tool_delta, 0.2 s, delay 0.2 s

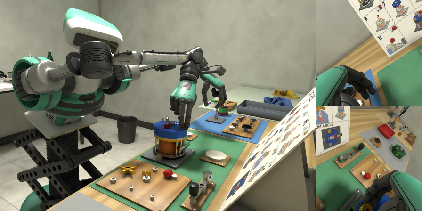R 105 240 723, 0 100 0, -31 0 -95, 21, tips 14 28 124, 23 63 124, 5 64 125, -10 43 56, -22 41 51. L 236 225 932, 0 100 0, -89 0 45, 29, tips 15 -24 124, 24 -69 125, 6 -69 125, -10 -40 66, -22 -40 59. Base. Camera 356, 1 25 97, 100 -5 0

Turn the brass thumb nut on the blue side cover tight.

R499498500500500403501t501499500i500501501m500501500r500500501l500500501 L500500499500500500501t500501501i500500500m499500501r500500500l501500499 B500500500
